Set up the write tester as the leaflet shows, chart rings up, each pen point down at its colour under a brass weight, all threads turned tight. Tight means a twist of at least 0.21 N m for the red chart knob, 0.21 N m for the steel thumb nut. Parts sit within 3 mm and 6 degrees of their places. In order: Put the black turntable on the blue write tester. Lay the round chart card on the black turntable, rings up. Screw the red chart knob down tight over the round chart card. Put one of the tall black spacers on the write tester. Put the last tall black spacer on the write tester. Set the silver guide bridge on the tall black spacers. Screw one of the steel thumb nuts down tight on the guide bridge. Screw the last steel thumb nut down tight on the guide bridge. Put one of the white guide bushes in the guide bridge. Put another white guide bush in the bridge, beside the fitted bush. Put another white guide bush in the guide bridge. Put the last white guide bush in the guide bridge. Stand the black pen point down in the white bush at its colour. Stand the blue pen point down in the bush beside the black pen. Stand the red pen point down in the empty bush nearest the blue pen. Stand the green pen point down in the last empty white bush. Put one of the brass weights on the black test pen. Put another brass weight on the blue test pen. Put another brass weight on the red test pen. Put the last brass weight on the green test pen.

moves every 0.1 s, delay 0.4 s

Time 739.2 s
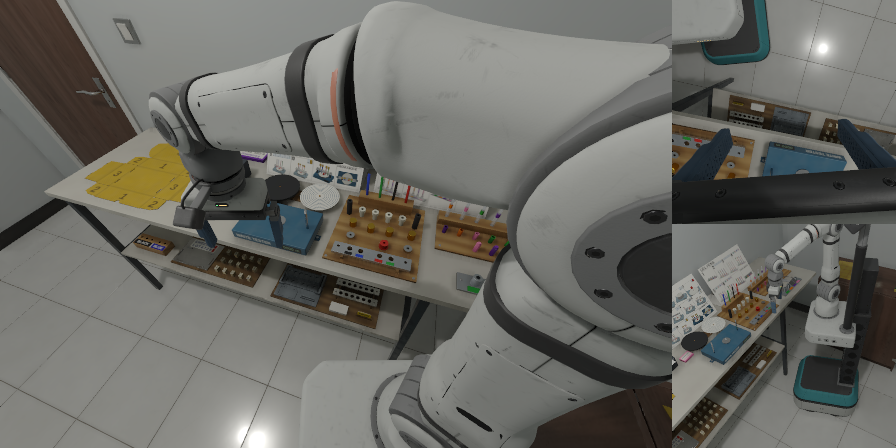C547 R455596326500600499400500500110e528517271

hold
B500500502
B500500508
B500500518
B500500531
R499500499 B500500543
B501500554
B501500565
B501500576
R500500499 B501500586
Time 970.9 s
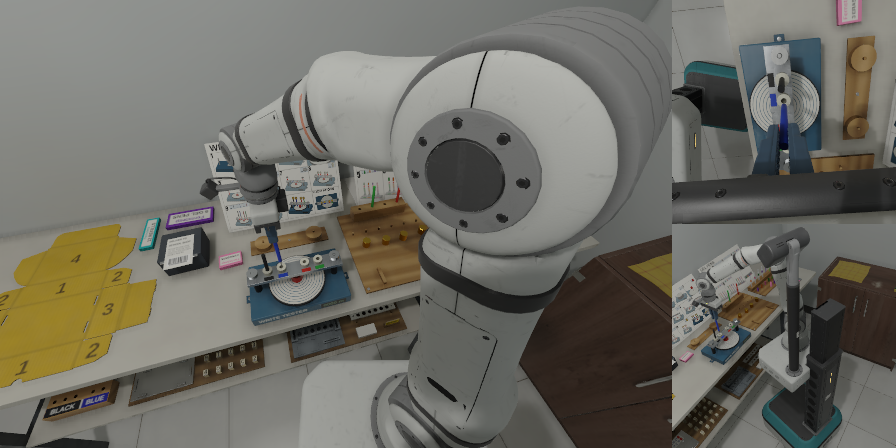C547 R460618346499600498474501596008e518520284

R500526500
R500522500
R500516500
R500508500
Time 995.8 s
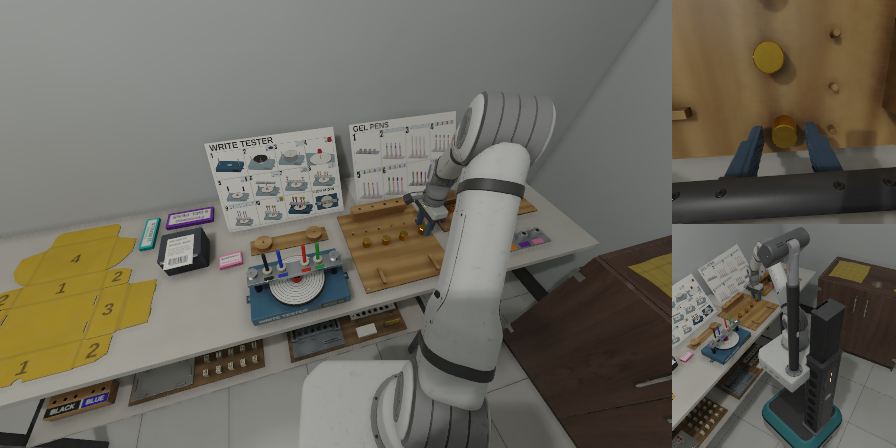C547 R571672400500600500473500596042e553548336

hold
hold
hold
hold
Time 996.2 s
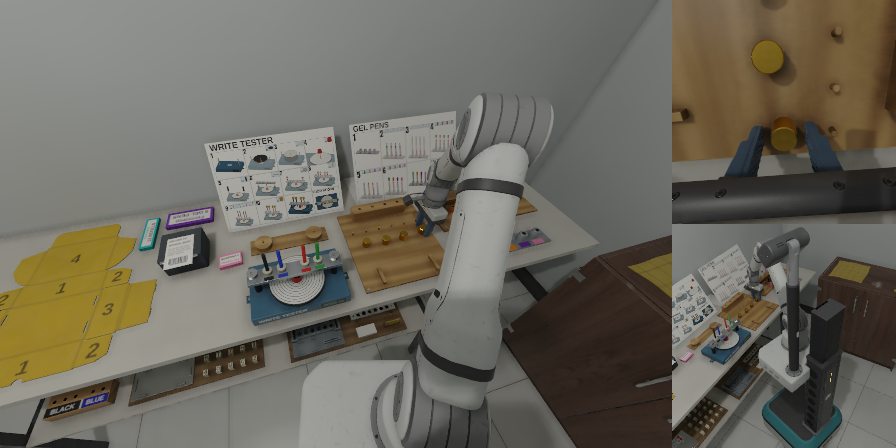C547 R571672401500600500473500596038e553548336

hold
R500500500500500500492
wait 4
R496492498
R489483495
R476474488
R463469481
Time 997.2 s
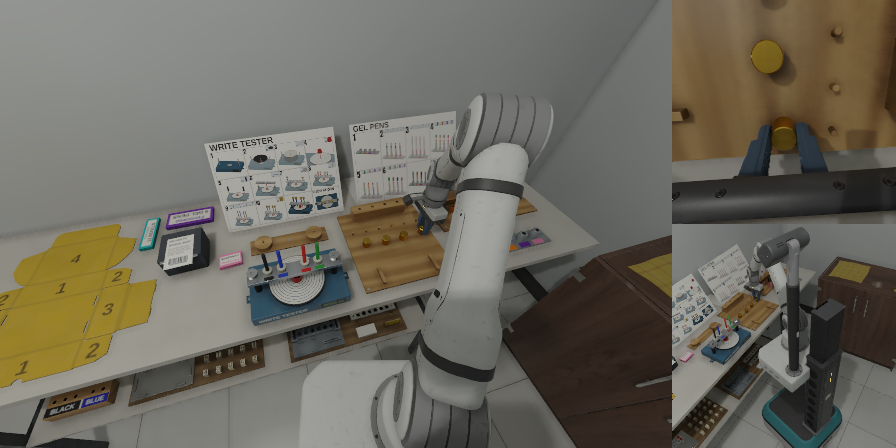C547 R571672401500600499473500596025e553548337

R454469477
R450471475
R448473475
R448474475
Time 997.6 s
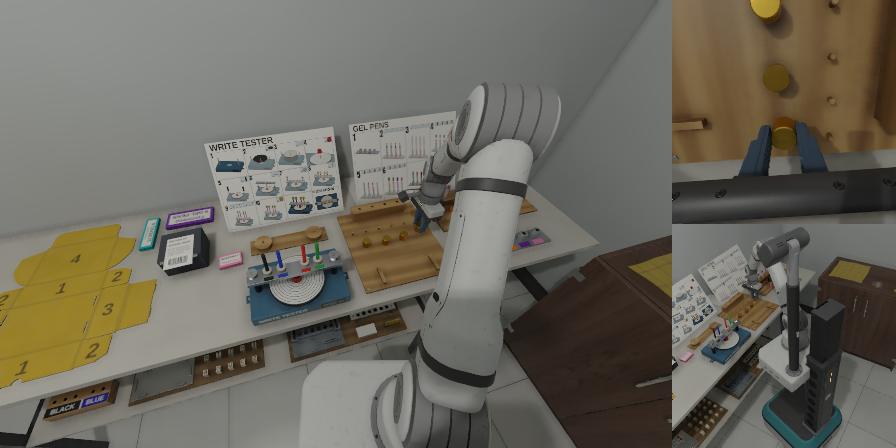C547 R562663396500600500473500596025e547540329

R448474474
R448474474
R448474475
R448474475
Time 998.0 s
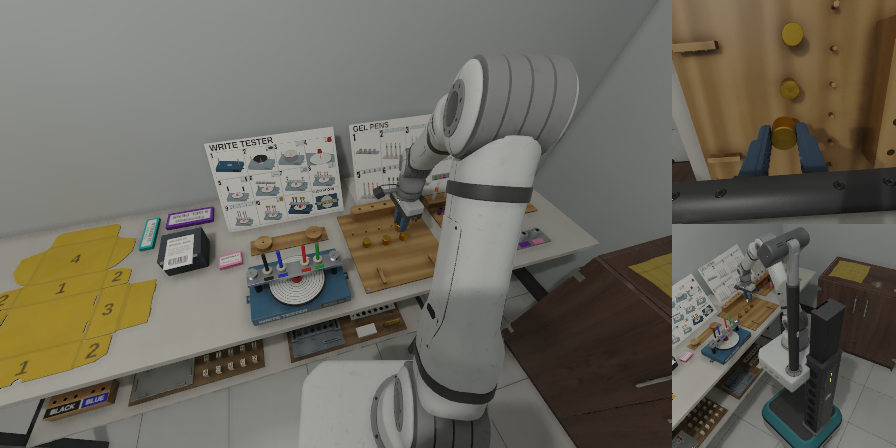C547 R540652386500600500473500596025e537530316

R448474475
R447473475500501501500
R447474474
R447475474
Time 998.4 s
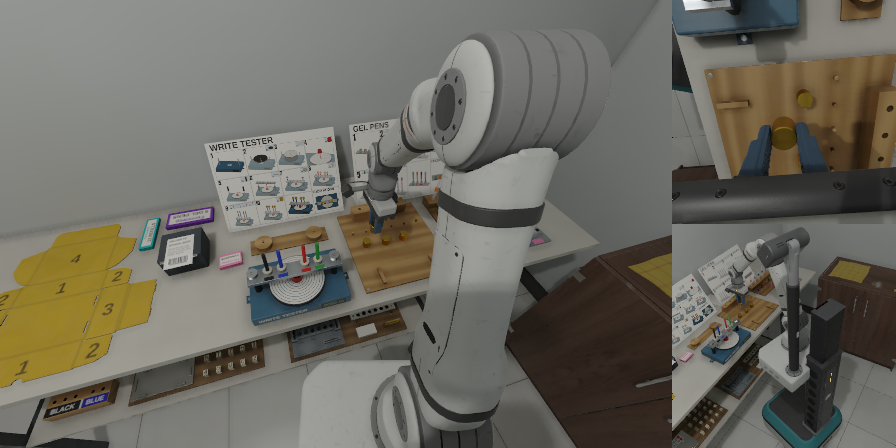C547 R519641375501600500473500596025e529524303

R446477474
R445481474
R444485474
R444489474
